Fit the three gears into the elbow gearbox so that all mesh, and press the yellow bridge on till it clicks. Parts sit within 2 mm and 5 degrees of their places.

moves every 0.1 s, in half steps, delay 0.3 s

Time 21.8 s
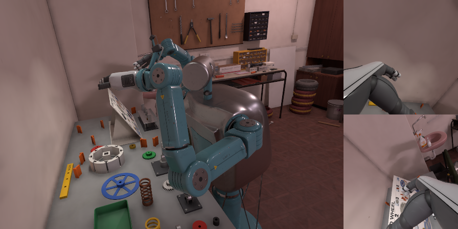C522 R449547546411536472486538592096t515488623i521606624m504606625e529556588 L457539420468528590594502533096t515512623i521394624m504394625e509596364

hold
R501496501 L501494501
R504484502e501484504 L504482502e507482502
R504468502e503466506 L506466503e514466503
R506454503499500501500e505450506 L507452502499500501500e518454505
R504446502e507444502 L503446500e517446506
R500446500e508442500 L500448500e515448508
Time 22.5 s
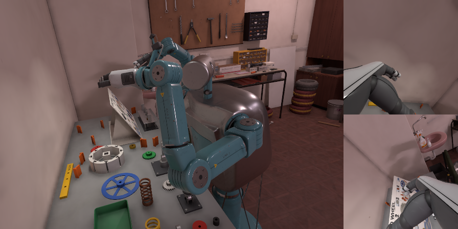C522 R450544547411536472486538592096t515488623i521606624m504606625e529555588 L458536420468528590594502533096t515512623i521394624m504394625e509594364

R499450499e506444500 L499452499e513452507
R500454500e504448502 L499456501e513456507
R500458500e506450503 L499458501e513458507
R499458499e507448502 L500458500e513458507
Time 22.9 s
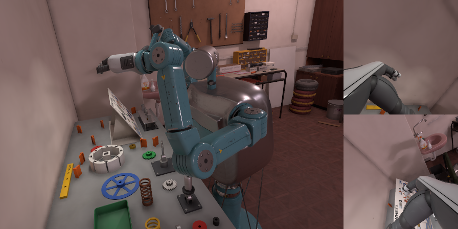C522 R450534547411535472486538591096t515488623i521606624m504606625e531543589 L459525420468528590594503533096t515512623i521394624m504394625e513583365

R499458499e506448500 L499458499e513458507
R499460499e504450502 L497460497e511460506
R497462500e504452502 L496462498e511462506
R496466498e503452503 L496468498e511466506
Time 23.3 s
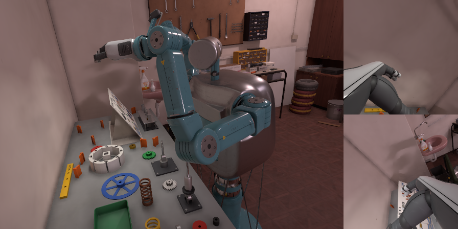C522 R450524547411535472486538591096t515488623i521606624m504606625e532532589 L458516420468528590594503533096t515512623i521394624m504394625e515574367

R496476498e501458504 L496478498e511476506
R496490498501500499500e498476504 L496490498501500499500
hold
hold
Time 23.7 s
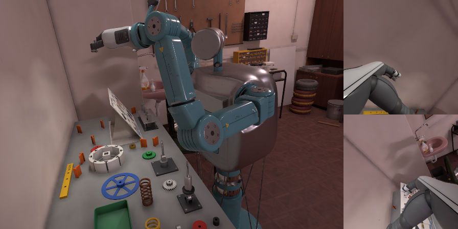C522 R450517547411535472486538591096t515488623i521606624m504606625e533522589 L458509420468528590594503533096t515512623i521394624m504394625e517566368

hold
L503498500
hold
R500500500 Lm500501500
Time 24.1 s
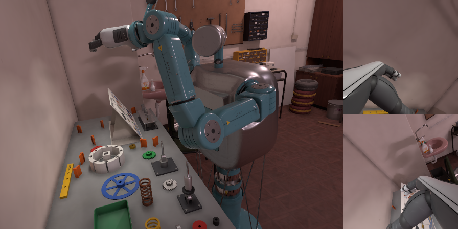C522 R449516546411536472486538592096t515488623i521606624m504606625e532519590 L457509420468528591594502533096t515512623i521394624m504394625e518565369

Li498500500m500515500
Li496500500m500547485
Li495500500m501555465
Lm502541453
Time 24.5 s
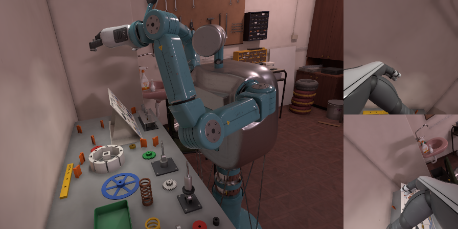C522 R449516546411536472486538592096t515488623i521606624m504606625e532519590 L457509420468528591594502533096t515512623i521394624m504395625e518564369

Li498500500m502517465
hold
Lm500501494
hold
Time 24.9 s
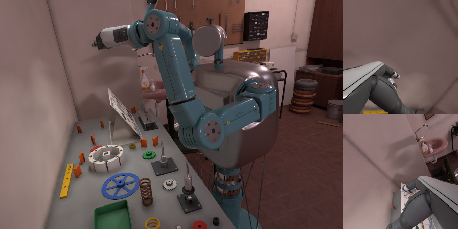C522 R449516546411536472486538592096t515488623i521606624m504606625e532519590 L457509420468528591594502533072t515512623i516396624m505454584e518564369

Lm500500499 B498498501
B492491504
B484482509
B476473513
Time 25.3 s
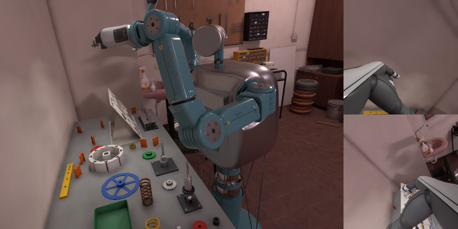C522 R449516546411536472486538592096t515488623i521606624m504606625e532519590 L457509420468528591594502533072t515512623i516395624m506456574e518564369

B470465516
B465458519
B461454522
B459452523
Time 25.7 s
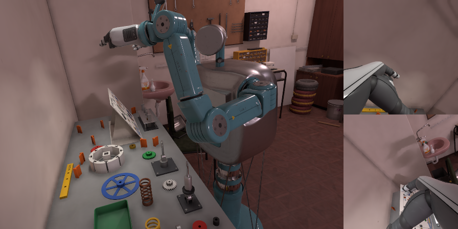C522 R451516554412536470484537591096t515488623i521606624m504606625e533519598 L463509428465528590593502536072t515512623i516394624m506456574e524564376

B459451523
B460453522
B463457520
B468463518
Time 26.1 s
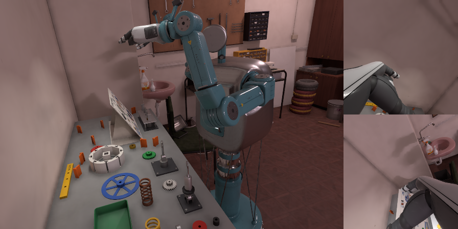C522 R454516572414536464478538590096t515488623i521606624m504606625e533519620 L474508447459528587591502542072t515512623i516394624m506456574e538564398

B475470515
B482479510
B489488506
hold
